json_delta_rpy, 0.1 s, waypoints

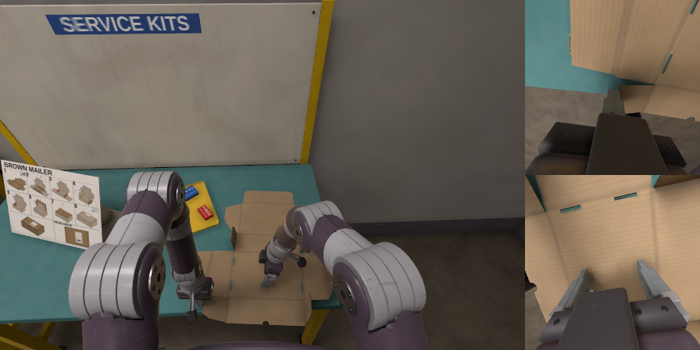R 434 0 18, 0 27 -96, 100 -2 0, 87. L 321 204 42, 0 1 -100, -2 -100 -1, 0. Base. Camera 21 3 895, 72 1 -70, 2 -100 0

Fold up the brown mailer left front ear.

{"right": {"position": {"x": -2.0, "y": 0.2, "z": -9.6}, "rotation": {"roll": 0.4, "pitch": 0.8, "yaw": -0.3}, "grip": 0.93}, "left": {"position": {"x": 0.4, "y": -20.0, "z": 25.0}, "rotation": {"roll": -0.3, "pitch": 0.5, "yaw": 0.1}, "grip": 0.05}, "base": {"forward": 0.0, "left": 0.1, "turn_left": 0.0}}
